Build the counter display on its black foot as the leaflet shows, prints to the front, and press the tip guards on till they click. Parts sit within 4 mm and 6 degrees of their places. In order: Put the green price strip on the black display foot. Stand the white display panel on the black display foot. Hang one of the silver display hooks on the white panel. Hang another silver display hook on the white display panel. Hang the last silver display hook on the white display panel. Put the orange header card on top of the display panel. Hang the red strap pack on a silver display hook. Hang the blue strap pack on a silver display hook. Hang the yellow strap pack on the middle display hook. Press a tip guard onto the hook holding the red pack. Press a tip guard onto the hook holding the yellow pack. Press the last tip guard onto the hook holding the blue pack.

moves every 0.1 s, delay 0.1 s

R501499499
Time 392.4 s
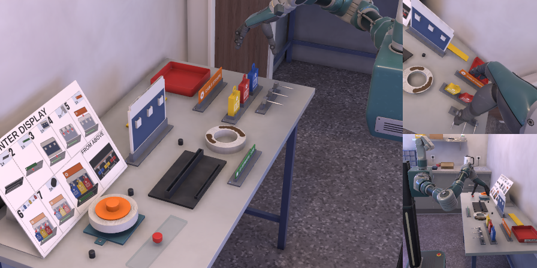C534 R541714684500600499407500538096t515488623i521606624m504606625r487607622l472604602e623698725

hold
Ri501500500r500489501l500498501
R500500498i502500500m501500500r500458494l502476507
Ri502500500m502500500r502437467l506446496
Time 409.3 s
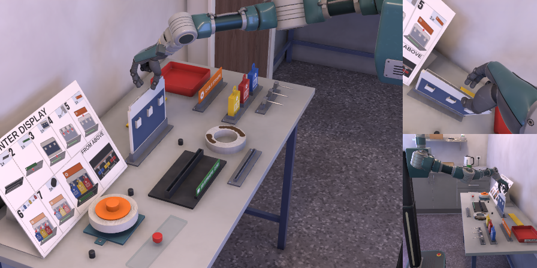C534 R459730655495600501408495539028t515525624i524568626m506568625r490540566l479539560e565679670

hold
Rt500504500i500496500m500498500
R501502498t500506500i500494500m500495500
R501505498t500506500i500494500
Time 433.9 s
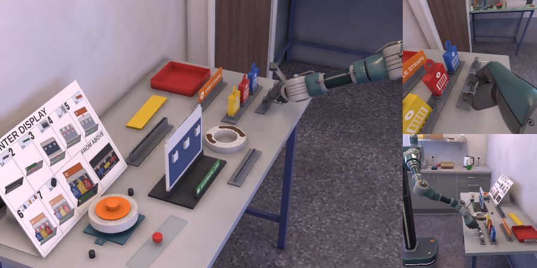C534 R555773706442574532544496590003t516535624i516561625m506544570r490540562l479539556e641703639

R501489499
R501486499m500500497r500501497l500500498
R500484498
R500485498m500500497r500501498l500501498e503491506
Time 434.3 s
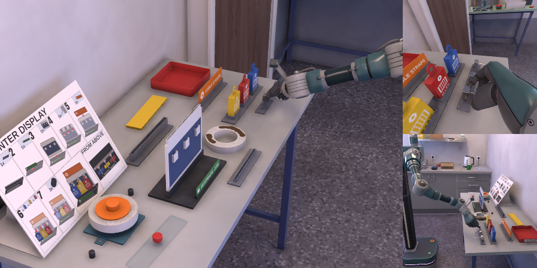C534 R555769706442574533544496590003t515535624i516561625m507544567r490540559l479540554e643701641

R501489499
R500494499m500501498r500501498
hold
Rm500501499r499501499l500501499
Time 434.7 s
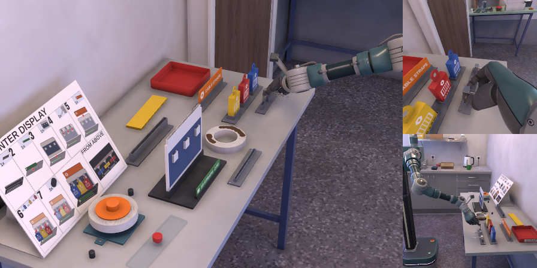C534 R555765706442574533544495590003t515535624i516561625m507544564r490541557l478541552e644698642

hold
R500499497
R497497491
R493495483
R487493470
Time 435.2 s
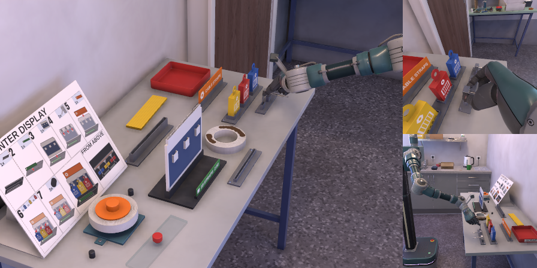C534 R554765704442574532544496590003t515535624i516561625m507545563r490542556l478541551e644698642

R482491459
R479489452499500500500e490508495
R477488450499501499500e486507495
R476488449
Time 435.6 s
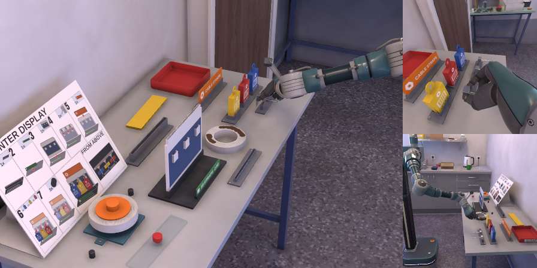C534 R547761689442575532544496590003t515535624i516561625m507545563r490542556l478542551e642701641

R476489448
R477488449
R477488449500500499500e477512488
R477488449e474510487
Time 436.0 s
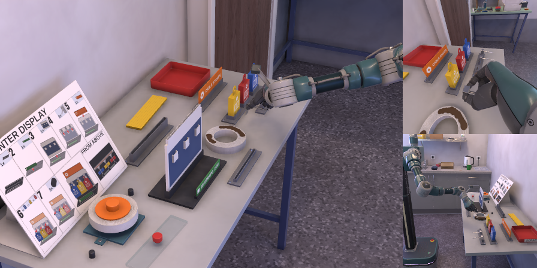C534 R537756667443575532545496589003t515535624i516561625m507545563r490542556l478542551e634707636

R477488449e472511484
R477489448499500499500e471512481
R477489449e469511479
R477489449e468509478
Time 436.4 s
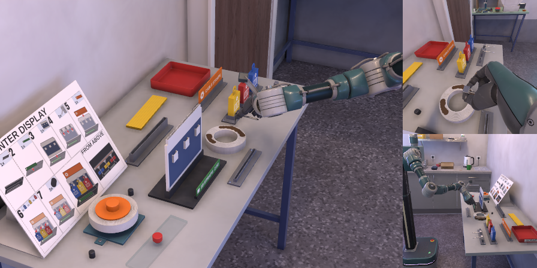C534 R527751646444576532545496589003t515535624i516561625m507545563r490542556l478542551e622712629

R476489449e466507476
R475490450e465506473
R474491450e464504470
R472492451e463501467
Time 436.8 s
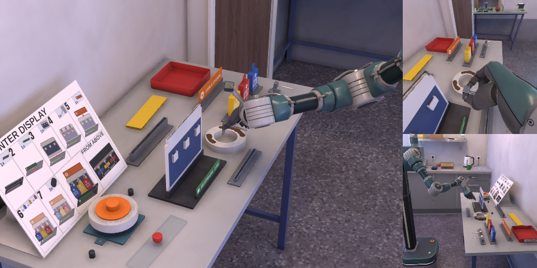C534 R517747625444577532545496589003t515535624i516561625m507545563r490542556l478542551e608715619

R471493452499500499500e463498465
R469491454e463494465
R468487457e464490465
R466481463e464484466
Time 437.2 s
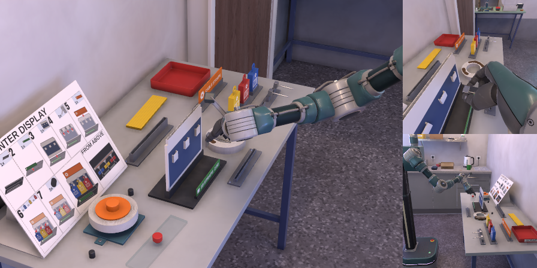C534 R504744604445577531545496589003t515535624i516561625m507545563r490542556l478541551e592714604

R466479470499500499500e465479468
R470484479e469477476
R475493488499500499500e475477485
R483500497e484483492
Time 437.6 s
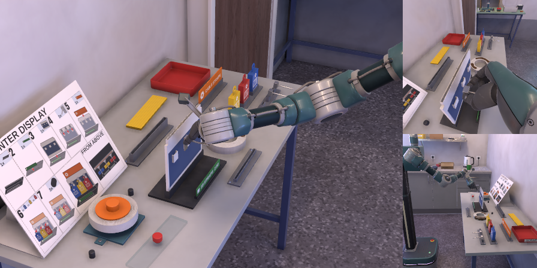C534 R490736591446578531545496589003t515535624i516561625m507545563r490542556l478542551e577706591

R491503501e491490497
R497502501
hold
hold
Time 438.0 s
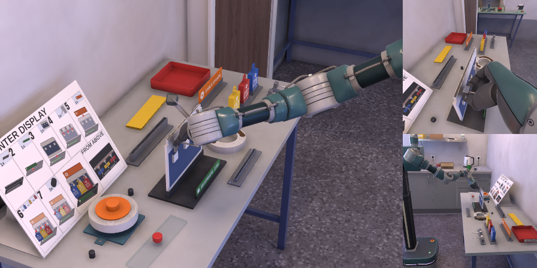C534 R484737591446579530545496589003t515535624i516561625m507545563r490542556l478542551e573701589

R501500499
hold
hold
hold
R501500499
hold
R501500499
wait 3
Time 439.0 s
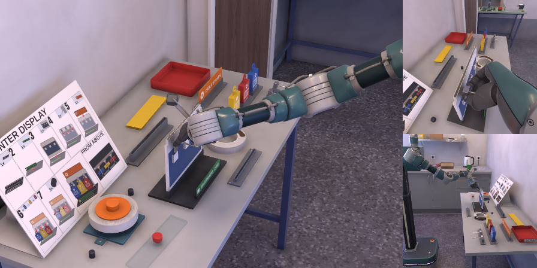C534 R484738591446579530545497589003t515535624i516561625m507545563r490542556l478542551e573702589

R500500499501500500500e497495500
R499501500e495493501
R498502501502500500500e496493500
R499502501e496495499
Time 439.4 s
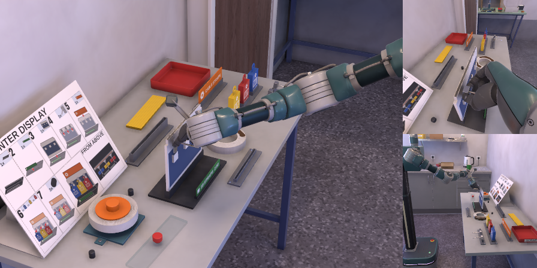C534 R484738591446578531545496589003t515535624i516561625m507545563r490542556l478542551e572700590

R500503500501500501500e497496500
R500506500e496497499
R500508500e497497498
R501509499e498498498
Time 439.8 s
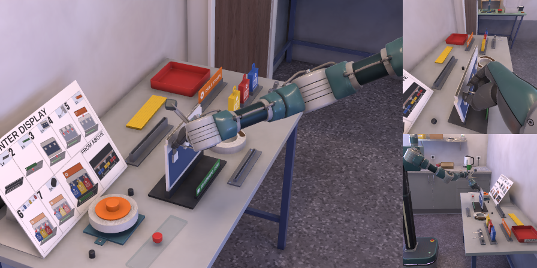C534 R483740592446577532545495589003t515535624i516561625m507545563r490542556l478541551e571699590

R501509499e497499497
R501508499e497497498
R501505499e497497499
Re498498499
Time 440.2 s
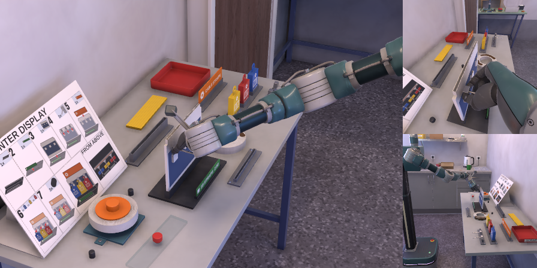C534 R483744592446577532545495589003t515535624i516561625m507545563r490542556l478541551e571698589

hold
R501500499
R501500499
Rt504529487i505473487r500501500
Rt501510497i501490497
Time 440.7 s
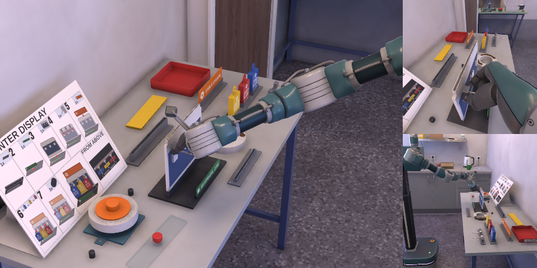C534 R483745592446577532545495589003t515535624i516561625m507545563r490542556l478541551e571698590

Rt500499500i500501500r500499500
Rt500499500i500501500r500499500
Rt500499500i500501500
Rt500498500i500501500
Rt500494500i500504500m500500502r500500501l500499501
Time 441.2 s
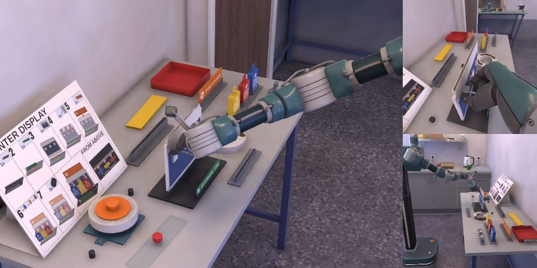C534 R483745592446578532545495589007t515533624i515564625m507545563r490542556l478541551e571698590

Rt500493500i500505500m500501504r500498503
Rt500496500i500503500m500499505r500499506l501498505
Ri500499500m500498508r500499504l501499504
Rm500498505r500500503
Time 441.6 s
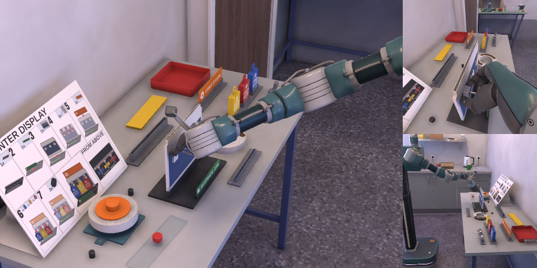C534 R483745592446578532545495589016t515526624i515569625m507545567r490540559l478540553e571698590

Rm500499504r500500502l500500502
Rm499500502r500500502
Rr500500502l500500502
Rm500500501r500500502
Rm500500501r500500502l501500502
R501499499t500497500i500503500r500500502
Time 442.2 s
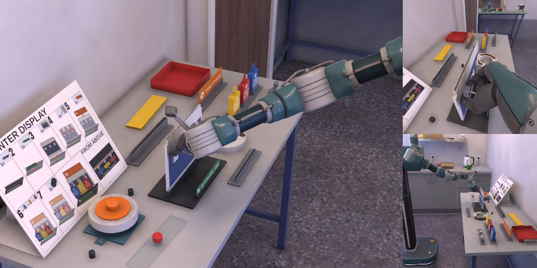C534 R483745592446578532545495589014t515527624i516567625m506543574r490540565l478539558e571698590

R502496498t500494500i500506500
R505492497l500500501e498495506
R510486497i499504500
R515481500
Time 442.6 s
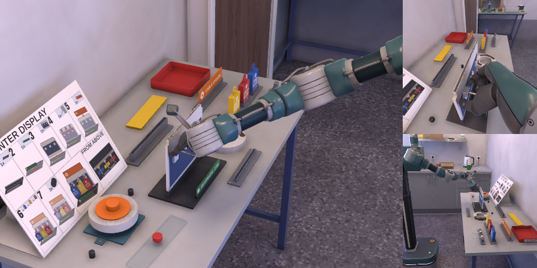C534 R485743591446577532545495589022t515521624i516572625m506543574r490540566l479539560e571697591

R520483510500500499500
R524489522
R526497535
R526503543e525502540
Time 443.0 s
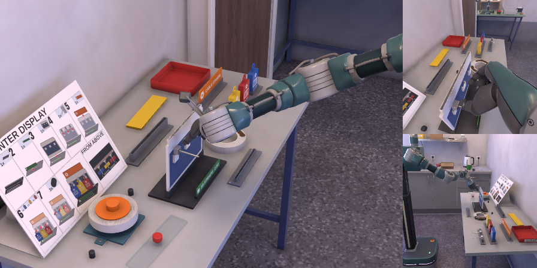C534 R493737597446578532545495589023t515521624i515573625m506543574r490540566l479539560e575697602

R526507546500501499500e527500539
R526507545e529500536
R526507545499500499500e531500534
R526506545e533498533
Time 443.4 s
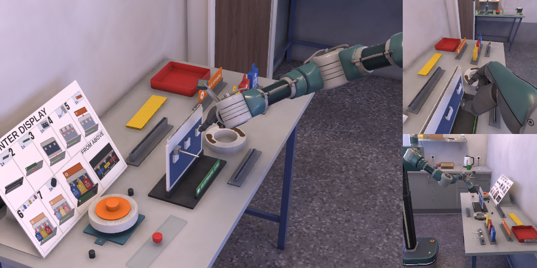C534 R504740618447579532546495589023t515521624i515573625m506543574r490540566l479539560e587698618

R526506545e533496530
R526506545500500499500e533495527
R526507546e533494525
R526507545e533493523
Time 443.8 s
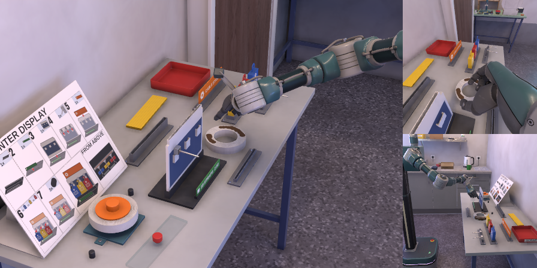C534 R515743638448579531545495589023t515521624i515573625m506543574r490540566l479539560e601697632

R526506545e533491521
R526506545500500499500e532490519
R527507546e532489517
R527506546
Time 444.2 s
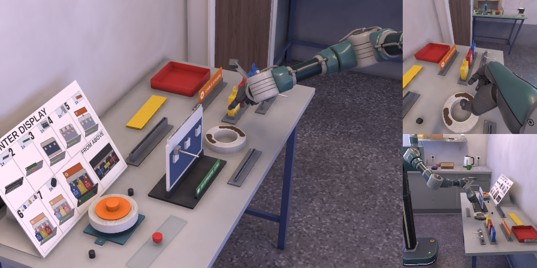C534 R526746658449580531545494589023t515521624i515573625m506543574r490540566l479539560e615693641

R526506545499500500500
R526506545499500499500
R526506545e524488509
R526506545e521488508
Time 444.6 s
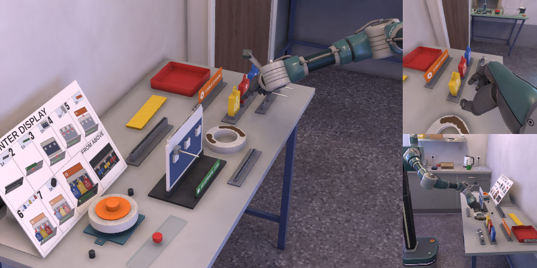C534 R537749678449581530545495589023t515521624i515573625m506543574r490540566l479539560e628689646

R526506545500500500500e519489507
R527506545
R527506545500500499500
R527507545
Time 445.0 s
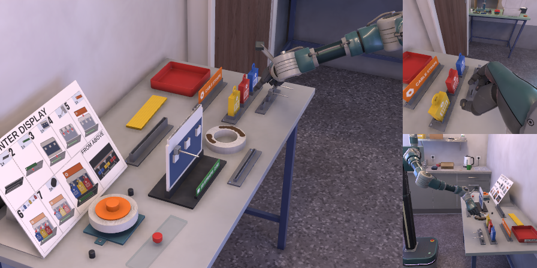C534 R547752695450581530545495589023t515521624i515573625m506543574r490540566l479539560e636684649

R525510542499500499500
R524514538499500498500
R518519528e494504498
R512522518500500499500
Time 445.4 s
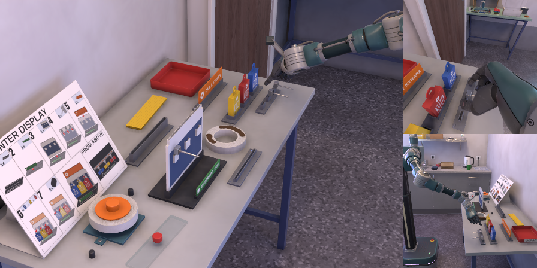C534 R559758716452583529545495589023t515521624i515573625m506543574r490540566l479539560e640684650

R506518508500500499500
R503512501500500499500
R501506498
hold
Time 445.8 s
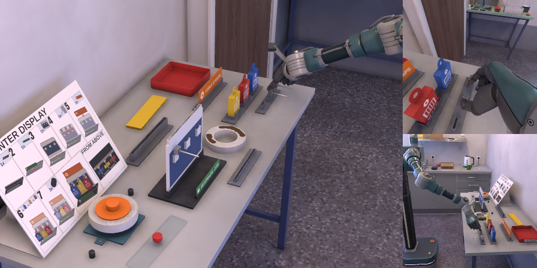C534 R561766720452583528544495590023t515521624i515573625m506543574r490540566l479539560e637687648

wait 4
R500498498
hold
hold
hold
